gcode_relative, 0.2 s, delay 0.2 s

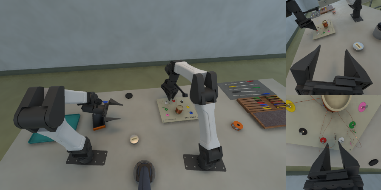R 445 -178 46, -8 13 -99, -61 78 15, 30. L 265 146 129, 6 -94 -33, -90 9 -42, 75. Camera -81 3 645, 68 3 -73, 4 -100 0

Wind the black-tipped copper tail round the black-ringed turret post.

T1 G91 G1 X-0.4 Y-0.1 Z-4.8 A-0.2 B0.5 C-0.1 S29.5
